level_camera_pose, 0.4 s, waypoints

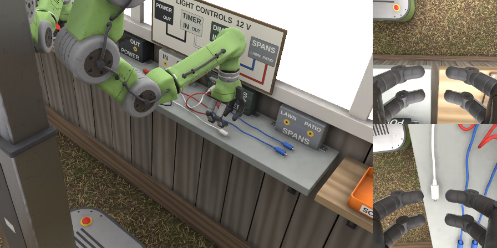R 166 708 937, 6 100 -6, 71 0 71, 26, tips 19 -21 131, 18 21 131, -18 21 131, -18 -21 131. L -405 672 1345, 0 100 0, -77 0 64, 25, tips 18 21 131, 18 -21 131, -18 -21 131, -18 21 131. Base. Camera 760, 4 61 79, 100 -7 0
R541677484506600494571500571026t500500500i500500500m500500500r500500500 L399668586500600500423500564025t500500500i500500500m500500500r500500500 B500500500

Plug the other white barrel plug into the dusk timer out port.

R538690488506600494570500571026 L399668586500600500423500564026
